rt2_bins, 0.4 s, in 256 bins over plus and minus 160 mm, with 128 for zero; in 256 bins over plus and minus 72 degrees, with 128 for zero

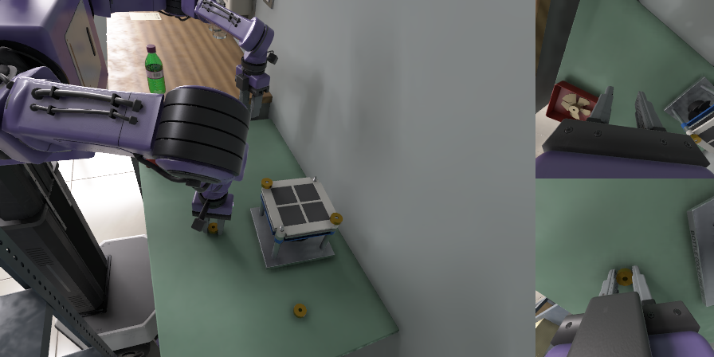R 352 -194 13, 0 0 -100, 95 -31 0, 28. L 502 88 194, 0 0 -100, 44 -90 0, 40. Base. Camera 288 -655 696, 27 64 -71, 96 -27 13

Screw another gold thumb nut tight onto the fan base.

0 138 129 185 128 128 146 255 128 128 128 128 128 128 147 128 128 128
